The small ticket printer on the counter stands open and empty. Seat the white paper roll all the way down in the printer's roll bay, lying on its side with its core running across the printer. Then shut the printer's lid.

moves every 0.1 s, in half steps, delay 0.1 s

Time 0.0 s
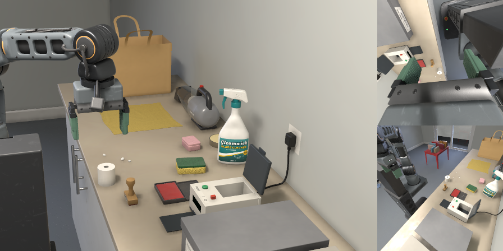C523 R452622522500600499405500468094e379594559

hold
R498504508
R494510517498500504500
R488518535496500505500
R482526552493500509500
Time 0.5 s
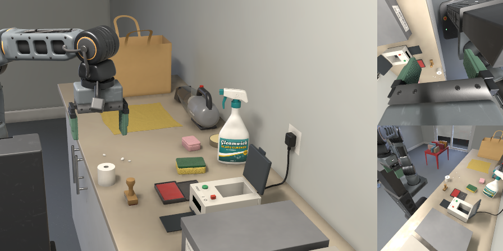C523 R451624526498600498405498468094e377594560

R474536574491500512500
R470544590489500513500
R465552602487500513500
R462556608483498515500
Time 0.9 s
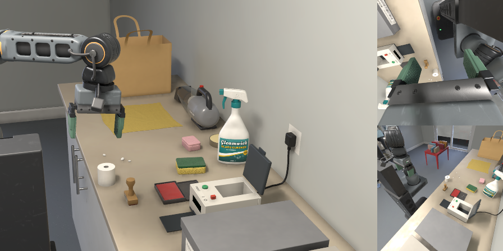C523 R445632542490599491406488468094e370595562

R463558610480496514500
R465558609479496512500
R464560607477494509500
R464562607475492508500
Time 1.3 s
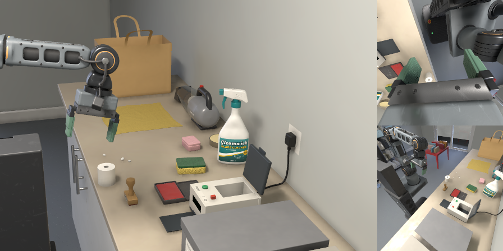C523 R437647568481594472409473469094e366595556

R466562608473492505500
R468564607470490501500
R469566604470484497500
R472566605468482493500
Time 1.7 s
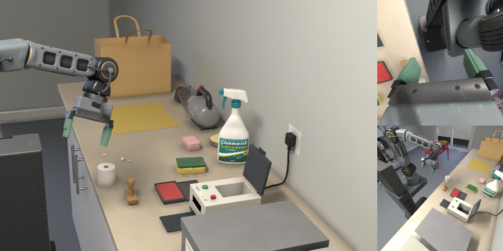C523 R430661591484585450412465468094e379594562

R473568604468478489500
R477570602468472482500
R477572599470466476500
R481574597471460471500
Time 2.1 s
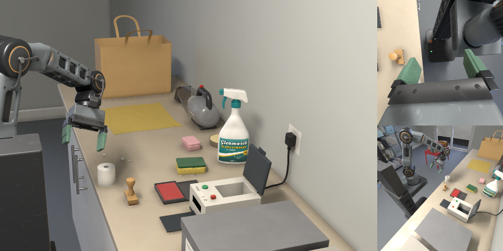C523 R425675614507570429415467459094e389599584

R488574593477454465500
R491574587482448462500
R494570576487444461500
R499564566495440464500
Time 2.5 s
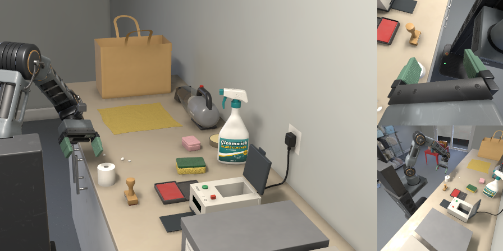C523 R423691633552550431428481433094e386610606

R504558554501438467500
R505550544504440472500
R505542532506448478500
R505532520507458484500
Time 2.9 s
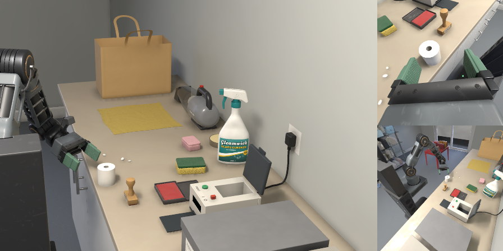C523 R423701642583537458457494410094e380614612

R503522512506470490500
R502512508503482494500
R502506503502490496500
hold
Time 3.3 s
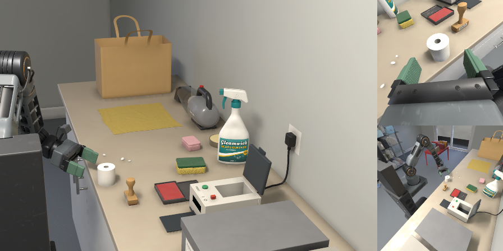C523 R424705645592531476475500403094e378616615

R502502499500498500500
hold
hold
R500500500500500500480
R507502500
